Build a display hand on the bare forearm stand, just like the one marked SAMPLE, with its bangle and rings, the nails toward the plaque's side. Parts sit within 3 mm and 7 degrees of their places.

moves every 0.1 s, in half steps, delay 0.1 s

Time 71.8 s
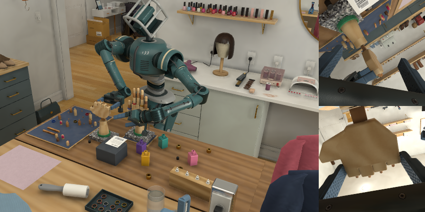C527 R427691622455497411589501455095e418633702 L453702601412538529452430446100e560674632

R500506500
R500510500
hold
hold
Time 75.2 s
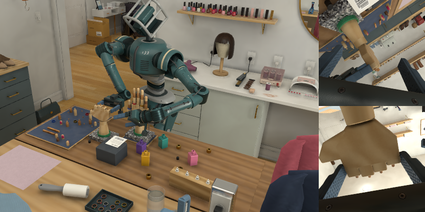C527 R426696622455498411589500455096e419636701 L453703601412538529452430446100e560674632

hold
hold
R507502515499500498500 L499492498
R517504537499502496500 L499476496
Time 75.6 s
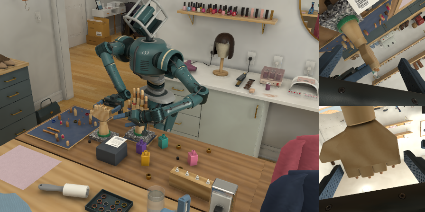C527 R427696622455499411589501455108e419636701 L453702601412538529452430446100e560674632

R506508565509510482500e463496512 L500460487
R478512587525520457500e418482532 L498448476
R454514599535528441500 L495452471
R447514600538528436500 L496466473
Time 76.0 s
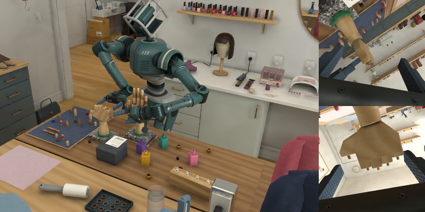C527 R425698638448519417583487445108e405632708 L453693597412537529453430446100e557672630

R444516599539528437500 L499482480
R444514599541528439500 L500494490
R445514601539526440500
R447512600536524440500
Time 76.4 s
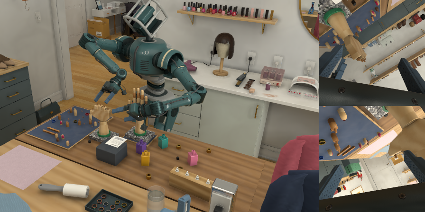C527 R414701660453564440559472424108e382627728 L452690594412537529452430446100e555671629

R447512600535524441500
R445508598532524444500
R447506597529522446500
R447504594527522450500e461524634
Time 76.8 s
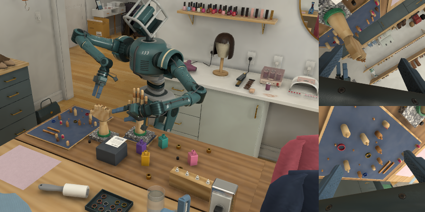C527 R403703681479591464532472409108e367630758 L452690594412537529452430446100e555672629

R446504592522522454500e476528630
R445502591519524459500e486534627
R443502592517524463500e497538618
R442502591515522467500e507540610
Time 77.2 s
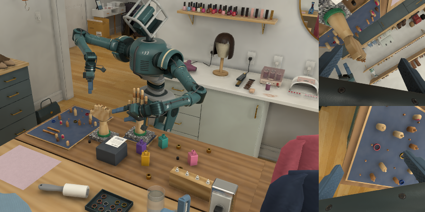C527 R392704702506598479508479403108e364637785 L452690594412537529452430446100e555672629

R441502589513520474500e516534603
R438502589511520481500
R437502587509518485500
R435504588508514491500
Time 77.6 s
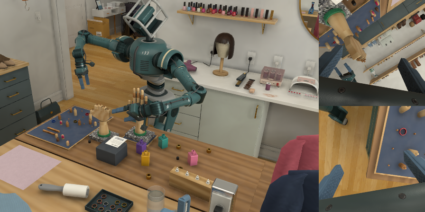C527 R381704719520597484491486401108e367643802 L452690594412537529452430446100e555672629

R432504588509510498500
R431504589508508504500
R429504588506502508500
R429506588507496512500
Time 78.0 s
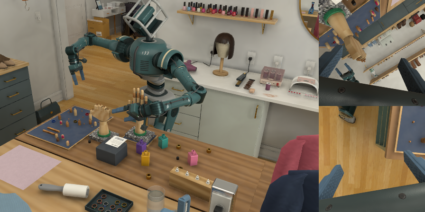C527 R365705741521597488483491402108e376652820 L452690594412537529452430446100e555672629

R428506589508492514500
R428508589508486517500
R428508589508478519500
R428510589508470519500e529524526
